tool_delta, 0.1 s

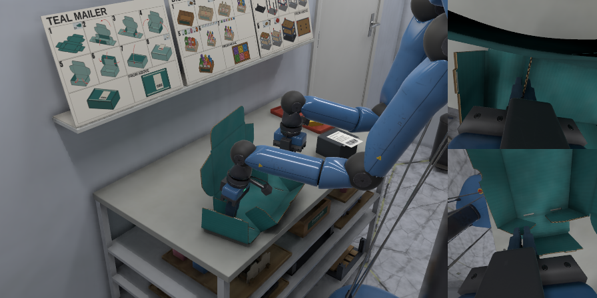R 213 737 1241, 0 100 0, -87 0 48, 9. L 24 807 1069, -15 99 8, 49 0 87, 6. Base. Camera 840, 0 48 88, 100 0 0

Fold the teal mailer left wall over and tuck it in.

R499519509500500500501 L500500506500498500494 B500500500
